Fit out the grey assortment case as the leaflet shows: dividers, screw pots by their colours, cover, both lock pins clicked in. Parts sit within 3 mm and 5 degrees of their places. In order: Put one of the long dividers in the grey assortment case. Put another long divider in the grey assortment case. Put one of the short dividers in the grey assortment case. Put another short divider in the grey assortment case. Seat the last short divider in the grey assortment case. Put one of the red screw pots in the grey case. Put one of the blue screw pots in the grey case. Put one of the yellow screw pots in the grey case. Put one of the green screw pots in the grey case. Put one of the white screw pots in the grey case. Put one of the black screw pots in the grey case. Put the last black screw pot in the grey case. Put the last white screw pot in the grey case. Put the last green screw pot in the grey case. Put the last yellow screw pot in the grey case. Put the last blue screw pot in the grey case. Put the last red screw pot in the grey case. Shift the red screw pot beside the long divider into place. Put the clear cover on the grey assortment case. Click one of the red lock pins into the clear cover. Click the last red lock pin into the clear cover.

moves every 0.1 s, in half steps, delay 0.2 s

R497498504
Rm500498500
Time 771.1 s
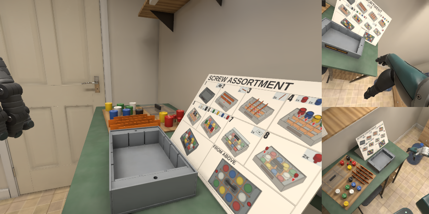C514 R444515293500600501600500500096t515488623i521606624m504606625r487607622l472604602e373499231

Ri498500500m500481499r500489501l500498501
R498500501i496500500m500456485r500458494l502476507
Ri495500500m502444462r502436467l506446496
Rm502458456r503448447l507438468
Ri498500500m502481468r502475456l504462454
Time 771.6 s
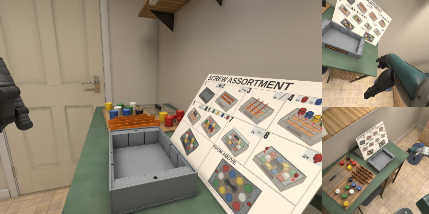C514 R444515293500600501600500500081t515488623i517606624m504562610r488564614l474578609e373500231

Rl502488462
Rm500499494l500500484
Ri500499500m500500495r500501495l501500494
R497494504t500506501i499494501
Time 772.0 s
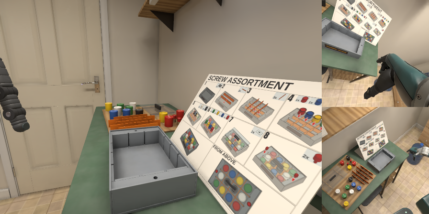C514 R444515293500600501600500500072t515488623i516605624m506543578r490539571l479539562e373500231

R497488504t500511501i499489501
R497488504t500512501i500485501
Rt500513500i500486500
R498498501t500513500i500487500
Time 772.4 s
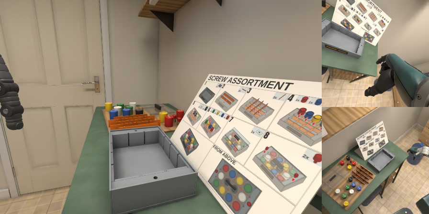C514 R444514293500600501600500500056t515498624i515594625m506543574r490540566l479539559e373499231

Rt500513500i500488500
Rt500513500i500487500
Rt500512500i500488500
R497498504t500510500i500488500
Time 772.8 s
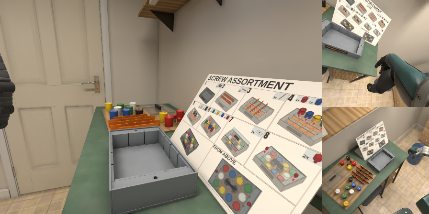C514 R444514293500600501600500500033t515513624i515577625m506543574r490540566l479539559e373499231

R496498505t500509500i500488500
Rt500509500i500490500
Rt500510500i500495500
R497498504t500503499i501496499
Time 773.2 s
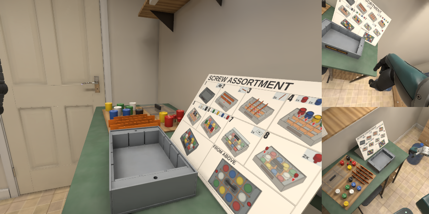C514 R444514293500600501600500500014t515525624i515563626m506543574r490540566l479539559e373499231

Rt501512496i502485495m500500498r500501498l500500499
Rt500503500i500499500m500500501r500501500l500500501
Rt500505499i500496499m500501500r500500499l500501500
Rt499494502i499508503m500500501r500500501l500500501
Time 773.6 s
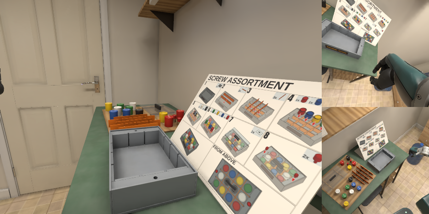C514 R444514293500600501600500500000t516535622i517553623m506543573r490540565l479539559e374499231

Rt499497501i499503501
Rt501506498i501495498m500500499r500500499l500500499 B504505504
Rt500502500i500502500m500500501r500499500l501500500 B509514512
Rr500499500 B516524520
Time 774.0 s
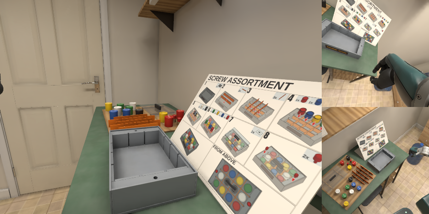C514 R444513294500600501600500500003t515533624i516557625m506544574r490540566l478539560e374499232

Rt499497502i499506502m500500501r500500501l500500501 B521533528
B527541534
B531548540
B534553544
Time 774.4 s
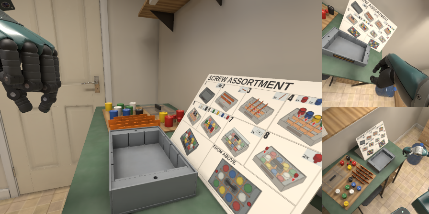C514 R455514317500600501600500508004t515533624i516560625m506544575r490540566l479539560e390499250

B536557547
B537560549
B537561550
B536560550
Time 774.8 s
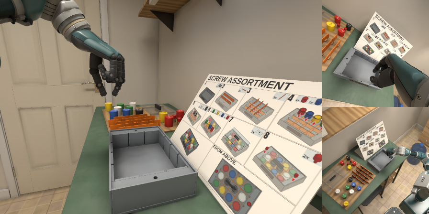C514 R471514359500600501598500521004t515533625i516560626m506544575r490540567l478539560e415499284

B535557547
B533552543
B530546539
B526539533
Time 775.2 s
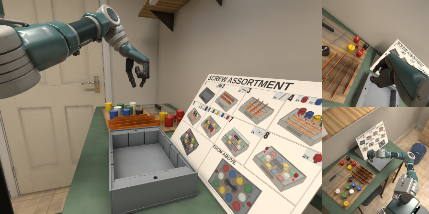C514 R480514406500600501594500534004t515533625i516560626m506544575r490540567l478539560e435499323

B521531527
B515522519
B508513511
hold
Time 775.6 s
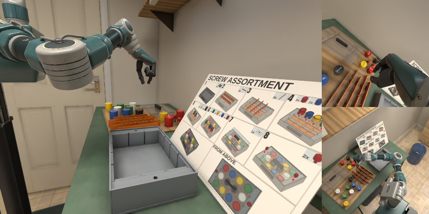C514 R483514433500600501591500541004t515533625i516560626m506544575r490540567l478539560e445499347

hold
hold
hold
hold
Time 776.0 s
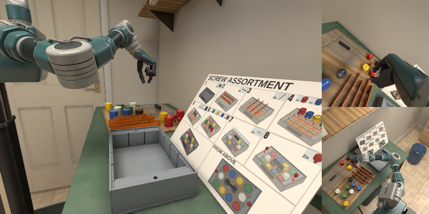C514 R483513434500600501591500542004t515533625i516560626m506544575r490540567l478539560e445499349

hold
hold
hold
hold
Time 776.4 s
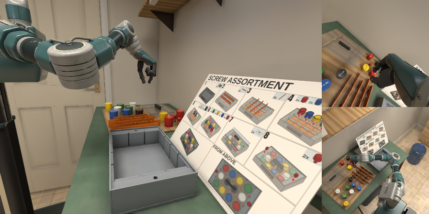C514 R483514435500600501591500542004t515533625i516560626m506544575r490540567l478539560e446499349

hold
R496500505501502502500
R492498506505504504500
R488498508508506507500e497494490
R487498509512508510500e496490488
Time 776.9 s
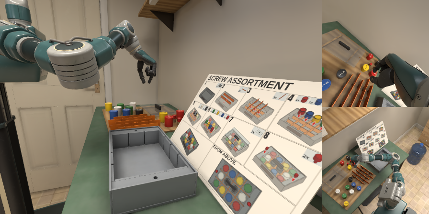C514 R483514436499600501591501541004t515533625i516560626m506544575r490540567l478539560e446499350

R484496513515510512500e497490490
R480496514518512518500e496488488
R477494516520514521500e496488488
R475492517522518525500e495486487
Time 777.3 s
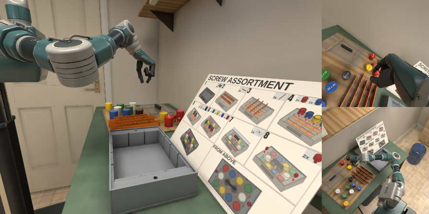C514 R480513438491599511593504536004t515533625i516560626m506544575r490540567l478539560e445497348

R472492519525522528500e495486489
R470488520525526532500e495484485
R468486521528528537500e494482483
R468480521530530541500e493482486
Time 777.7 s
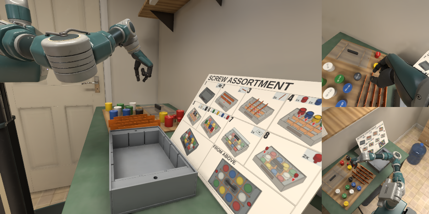C514 R475512442476593529595517525004t515533625i516560626m506544575r490540567l478539560e445494346

R468476521530534545500e492482484
R467472519530538550500e489480479
R469470518529542557500e489480479
R471464517529544562500e488480481
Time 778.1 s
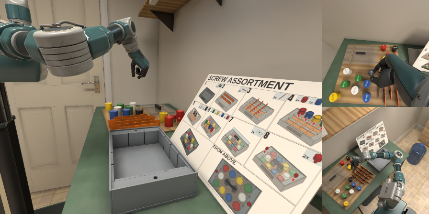C514 R468507447460574554590542509004t515533625i516560626m506544575r490540567l478539560e443490343

R472460516527548567500e488480481
R477456512526550570500e485480474
R480454510525552575500e483480475
R485448505524554582500e482480473
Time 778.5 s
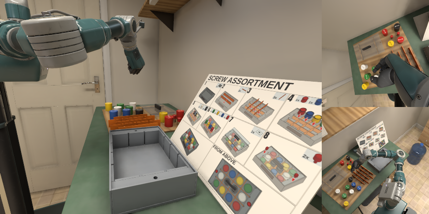C514 R462498452456541580564577496004t515533625i516560626m506544575r490540567l478539560e441485338

R488448504522554588500e481480476
R496448500522554592500e481486476
R501444497519554596500e481484476
R502450504520552602500
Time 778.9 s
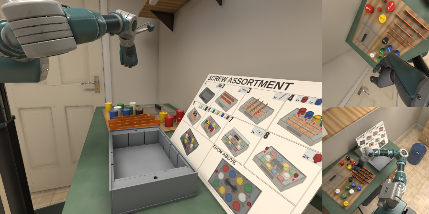C514 R460486453477505597508600496004t515533625i516560626m506544575r490540567l478539560e437481334

R499458525528548609500
R499476552536544610500
R504492565537540609500
R510504564537538609500
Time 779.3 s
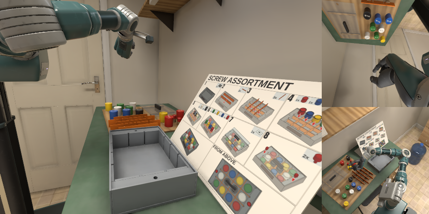C514 R463476456518486597440577522004t515533625i516560626m506544575r490540567l478539560e436482332

R515516555535536608500e514554524
R518524545533534604500
R529520535532536598500
R540508522531538592500
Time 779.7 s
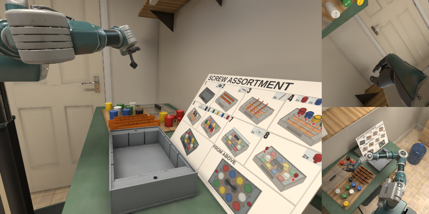C514 R467478468553491585416508553004t515533625i516560626m506544575r490540567l478539560e439491337

R550502510527540585500
R558500500522542579500
R563500491517544572500
R559504483512544568500e513486516
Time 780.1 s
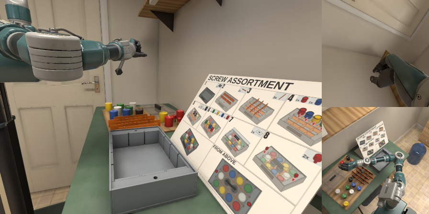C514 R478481470571517568448448568004t515533625i516560626m506544575r490540567l478539560e442494341

R549512477508544563500e512482514
R538522474501542560500e511478512
R528528470498540557500e510476511
R515536468494536555500e508476512
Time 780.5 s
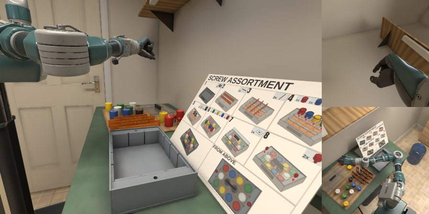C514 R490484466572549549501429570004t515533625i516560626m506544575r490540567l478539560e444490344

R505544466491534554500e507474510
R496550462489534553500e505474506
R488554459489532553500e502476499
R483552457490530550500e500478500
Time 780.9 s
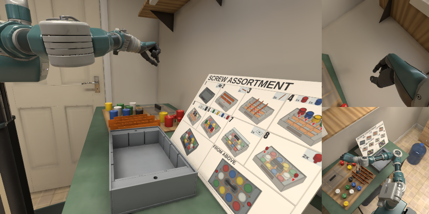C514 R493493458556577530545441567004t515533625i516560626m506544575r490540567l478539560e446486346

R480550456490528546500e498480496
R476544458489526539500e499482494
R474540462488522538500e501486497
R474530466489520532500e499488498
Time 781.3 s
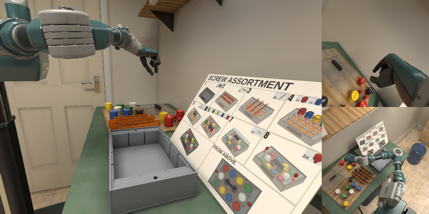C514 R489505449531594515574467558004t515533625i516560626m506544575r490540567l478539560e445481345

R475524472489518528500
R477520476491514522500
R478516480492512520500
R483510484494510514500
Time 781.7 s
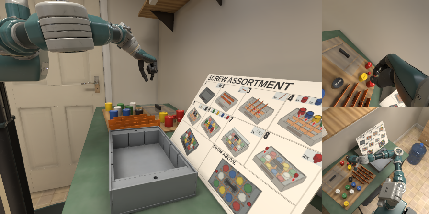C514 R484512442510599505587489549004t515533625i516560626m506544575r490540567l478539560e445480345

R486506489496506509500
R491502496498502505500
hold
hold
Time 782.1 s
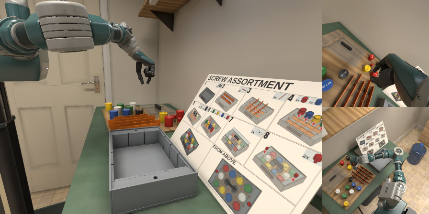C514 R481514438501600501590499544004t515533625i516560626m506544575r490540567l478539560e445480345

hold
R493500499500490500500
R490500498500480500500
R487500496499470498500
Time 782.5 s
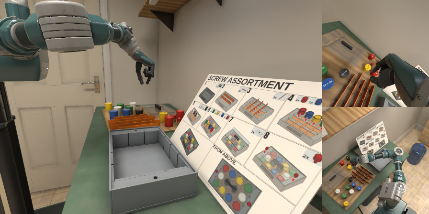C514 R481514438500600501590499544004t515533625i516560626m506544575r490540567l478539560e445480344

R486498494501464497500
R486500494502462499500
R486500494503462501500
R485500497503462501500
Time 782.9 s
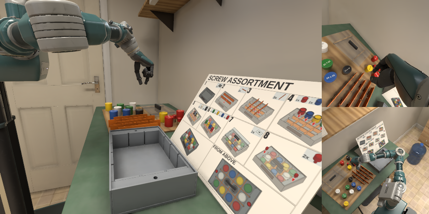C514 R479514437501600501578498563004t515533625i516560626m506544575r490540567l478539560e442480339

R485500497502462499500
R484500495502460499500
R486500494500460500500
R487500496501462502500
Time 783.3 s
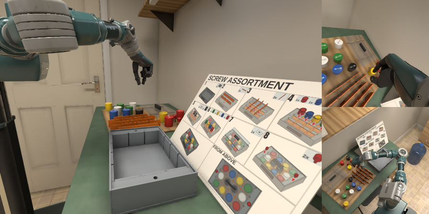C514 R476515436502600502558497581004t515533625i516560626m506544575r490540567l478539560e439481335

R487500496503462501500e493494490
R484500495503462501500e493496490
R484500495502460499500e496498493
R484502495502460499500
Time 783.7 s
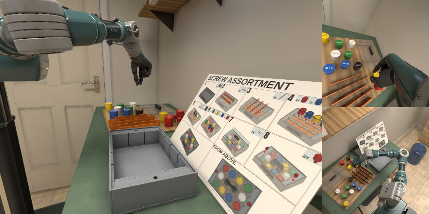C514 R474515434501600504533496594004t515533625i516560626m506544575r490540567l478539560e437481334

R487502496502462499500
R486504494501462502500
R486504494501460502500
R486504494503460501500
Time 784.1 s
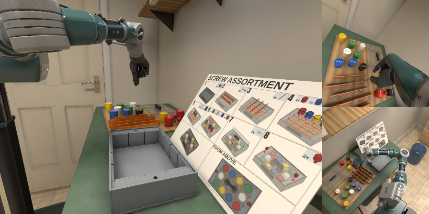C514 R472515433501600505507495600004t515533625i516560626m506544575r490540567l478539560e437482334

R485506497503462501500
R484512495501462502500
R487524496500464500500
R489556496500476500500
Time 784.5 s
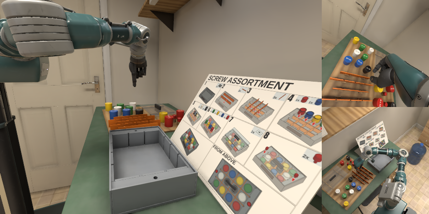C514 R469517432499600506479494598004t515533625i516560626m506544575r490540567l478539560e439484336

R493592499
R495610498e493530495
R497608499500500500500e495528498
R497590499e499520503
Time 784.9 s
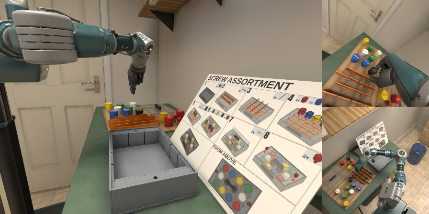C514 R468531431498600506465494594004t515533625i516560626m506544575r490540567l478539560e439489337

R496568502e499520503
R496536502
hold
hold
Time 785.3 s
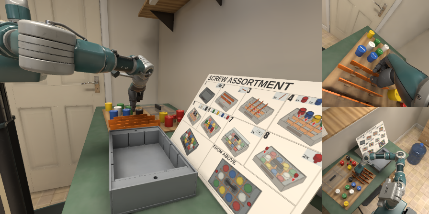C514 R468548431497600506465494594004t515533625i516560626m506544575r490540567l478539560e439493337

hold
R497508495501500497500
R499520489503502496500
R498532492
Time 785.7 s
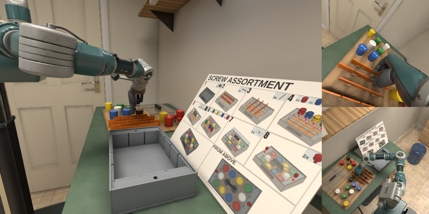C514 R468549431498600506465494594004t515533625i516560626m506544575r490540567l478539560e438493337

R496536497
R496534502
R496530502
R498518501
